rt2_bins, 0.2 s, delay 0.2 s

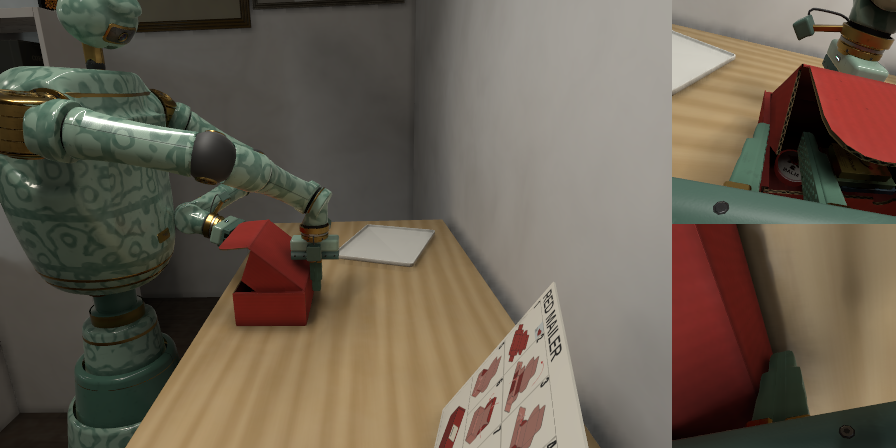R 511 -1 41, -1 -1 -100, 100 2 -1, 0. L 361 103 116, 95 -11 -30, -10 -99 3, 28. Base. Camera 640 -993 490, -7 96 -29, 100 7 -3

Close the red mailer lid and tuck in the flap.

0 128 128 128 128 128 128 255 128 157 128 129 131 110 163 128 128 128
